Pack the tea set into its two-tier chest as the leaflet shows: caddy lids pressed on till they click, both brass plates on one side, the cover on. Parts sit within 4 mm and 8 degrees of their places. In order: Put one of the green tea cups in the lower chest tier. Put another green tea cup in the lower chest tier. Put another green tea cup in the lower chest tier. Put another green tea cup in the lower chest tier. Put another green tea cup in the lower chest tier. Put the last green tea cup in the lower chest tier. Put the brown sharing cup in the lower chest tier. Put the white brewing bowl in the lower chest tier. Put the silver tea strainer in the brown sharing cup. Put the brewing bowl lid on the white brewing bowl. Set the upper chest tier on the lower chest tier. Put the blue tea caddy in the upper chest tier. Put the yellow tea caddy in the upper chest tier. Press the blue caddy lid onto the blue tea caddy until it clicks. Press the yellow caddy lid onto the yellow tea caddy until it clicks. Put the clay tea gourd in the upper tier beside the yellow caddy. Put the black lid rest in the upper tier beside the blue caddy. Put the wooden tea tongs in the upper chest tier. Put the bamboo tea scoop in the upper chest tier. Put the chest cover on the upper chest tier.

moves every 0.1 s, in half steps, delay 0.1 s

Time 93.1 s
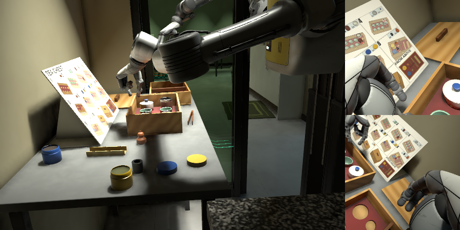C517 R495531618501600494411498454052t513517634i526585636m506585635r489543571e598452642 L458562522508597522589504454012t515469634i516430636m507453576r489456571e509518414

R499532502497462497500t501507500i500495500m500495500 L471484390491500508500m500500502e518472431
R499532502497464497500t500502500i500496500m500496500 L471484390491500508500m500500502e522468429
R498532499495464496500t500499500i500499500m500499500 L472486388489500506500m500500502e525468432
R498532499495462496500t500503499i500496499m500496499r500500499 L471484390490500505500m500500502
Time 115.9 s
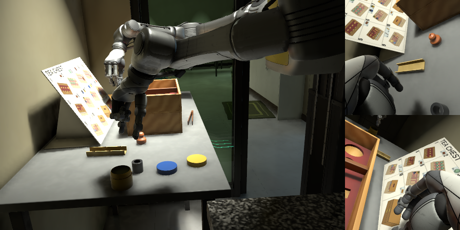C517 R438556553497600492467491406019t516533634i526568636m507568635r489543571e525511616 L469565417487596475567490427044t512490634i516408635m507453580r489456571e556502351

L483522440486468504500
L487522451490472502500
L491518465493480502500
L495510482494490500500
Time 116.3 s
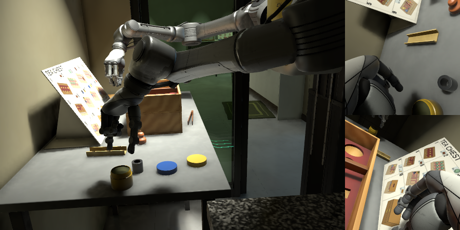C517 R438556553497600492467491406019t516533634i526568636m507568635r489543571e525511616 L466570406491594467581487442044t512490634i516408635m507453580r489456571e557505351

hold
hold
hold
L503498500
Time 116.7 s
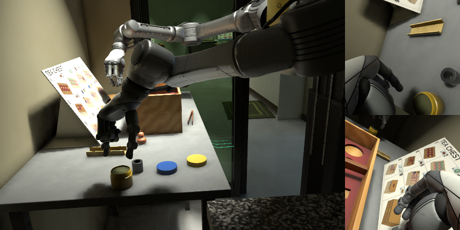C517 R438556553497600492467491406019t516533634i526568636m507568635r489543571e525511616 L465571404493593464583486446044t512490634i516408635m507453580r489456571e557506352

hold
L503500503
hold
L502498501
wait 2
L503516500e493508505
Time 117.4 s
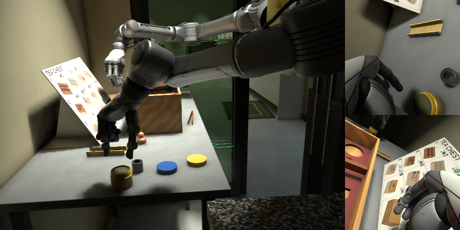C517 R438556553497600492467491406019t516533634i526568636m507568635r489543571e525511616 L465571404493593464583486446044t512490634i516408635m507453580r489456571e557506352

L503536500e495520506
L504554501e495536509
L503560503t500499500i500502500e498540509
L503550500t501496500i500505500e494534510
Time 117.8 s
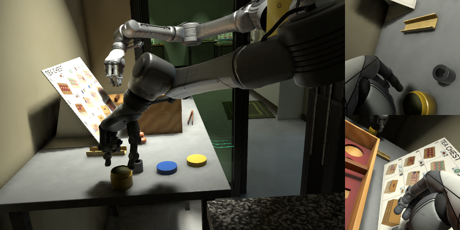C517 R438556553497600492467491406019t516533634i526568636m507568635r489543571e525511616 L465581404493593464583486446043t512490634i516408635m507453580r489456571e556512353

L502532501t501492500i500508500e496524507
L503516500t502490501i500510500e495514506
Lt502490501i500505500
Lt499503500i500501500
